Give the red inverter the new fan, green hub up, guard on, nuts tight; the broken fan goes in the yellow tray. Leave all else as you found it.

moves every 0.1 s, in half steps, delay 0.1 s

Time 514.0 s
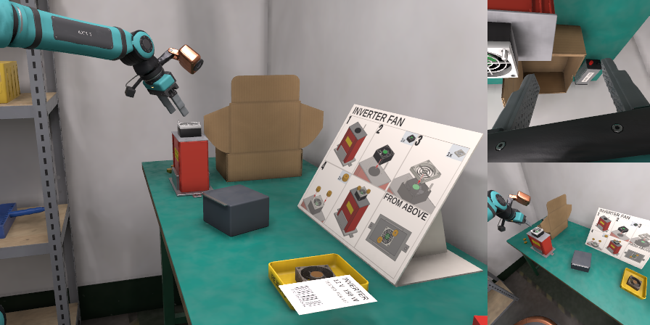C514 R451550598543584534437501577069

R476548564477458522497
R477550560477460520500
R476554558476460518500
R479556553476460518500
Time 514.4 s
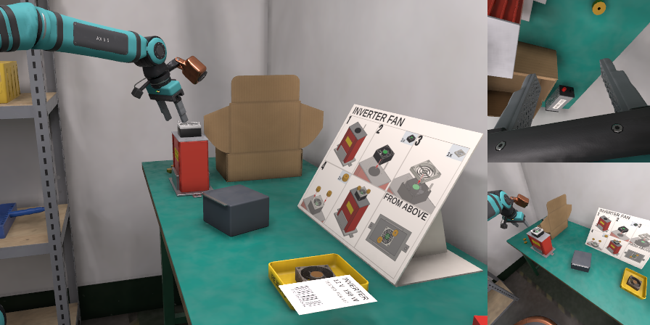C514 R447558609526591531421501562066

R480558550474460517497
R483562545473460515500
R483566541473460513500
R484570536473460513500
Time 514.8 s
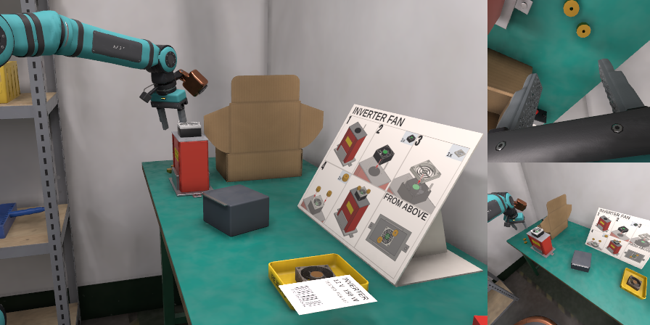C514 R444567617512597522410501544063

R487572531472460511497
R488580529471462509500
R491582524475466506500
R493578517480474504500
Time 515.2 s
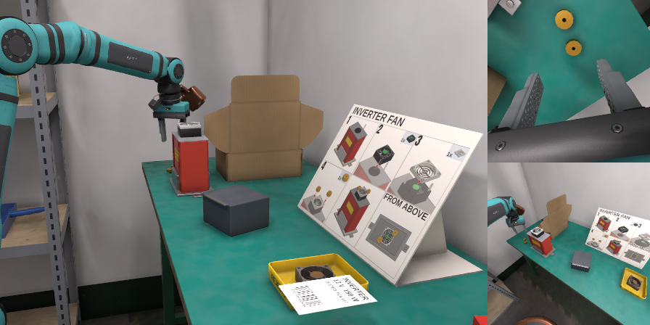C514 R442579623503600509403500523060

R497566509
R497542503494492502500
hold
hold
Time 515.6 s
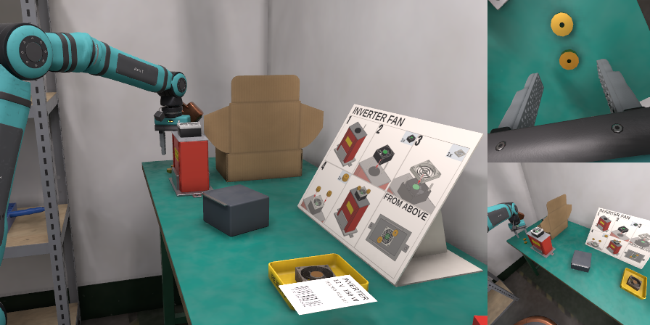C514 R442590625500600500401500512060

hold
hold
R501506497500506500493
R501514497500512500483
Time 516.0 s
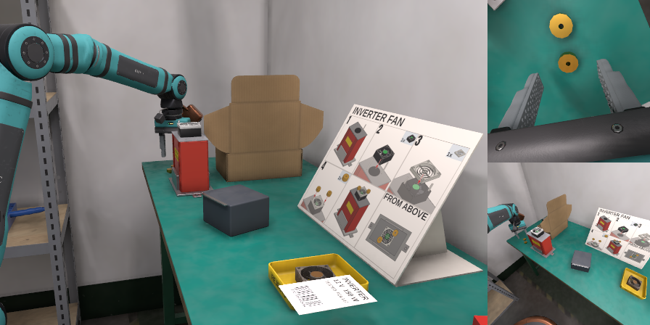C514 R441591625500600500401500511060

R501524497500518500500
R499528498500518500500
R499530498500516500500
R499532498500512500495
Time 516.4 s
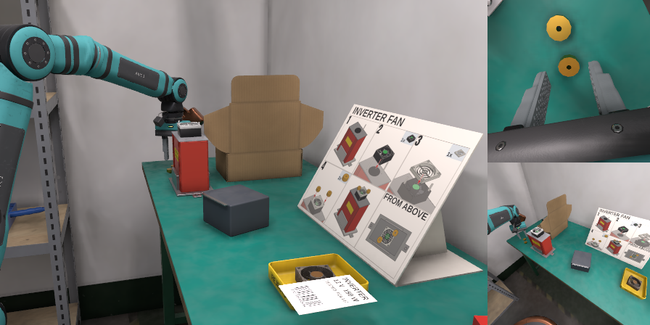C514 R442594625500600500402500519043

R499532498
R499530498
R499520498
hold
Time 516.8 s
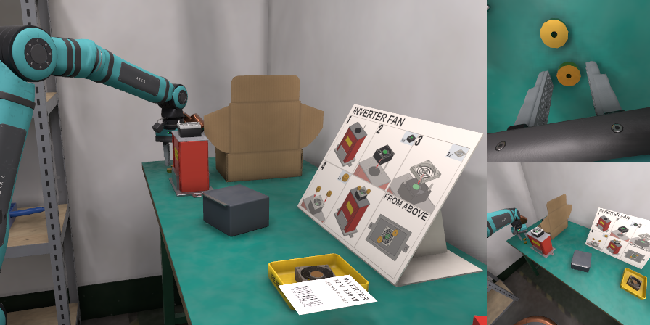C514 R442599625500600500403500524038

hold
R501500497
hold
hold
hold
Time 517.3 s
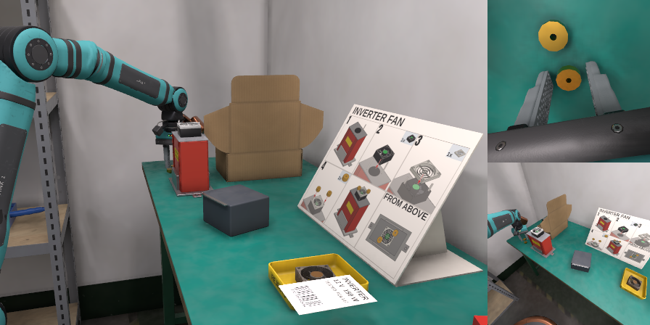C514 R442601625500600500403500524038

R499496498502500499476
hold
hold
R499498498500500500500
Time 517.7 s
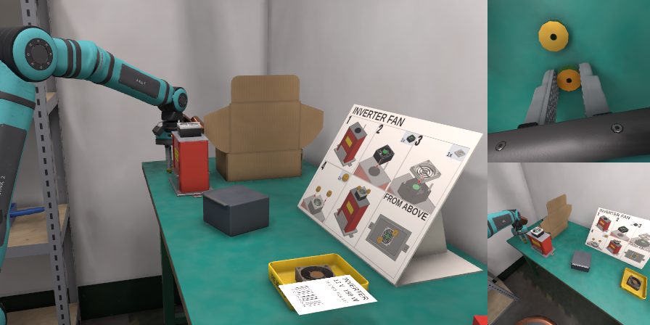C514 R442601625500600500403500524024

hold
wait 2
R499474498
R501446496
R503410489500504500500
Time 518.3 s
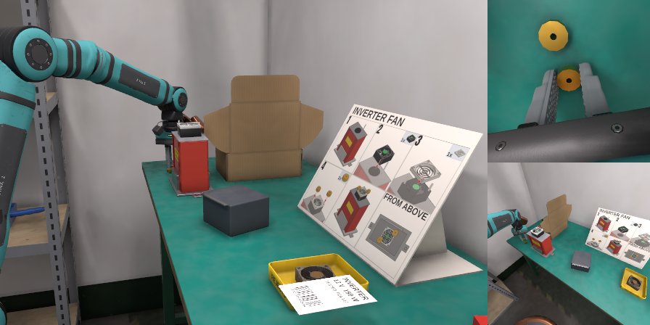C514 R442600625500600500403500524024

R508384479500510500500
R515368462500522500500
R521364445500532500500
R526366429500540500500
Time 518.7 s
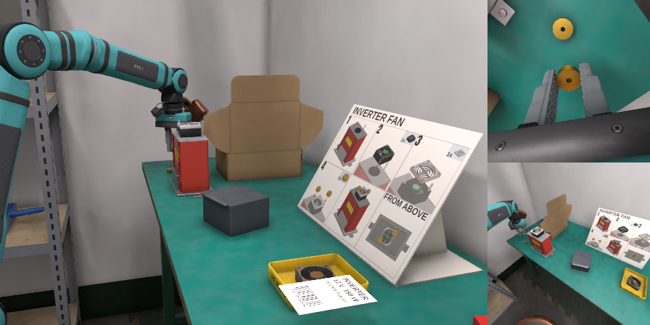C514 R443583622500600500405500530024

R530368422500544500500
R533370417500546500500
R535372416500546500500
R537374411500548500500
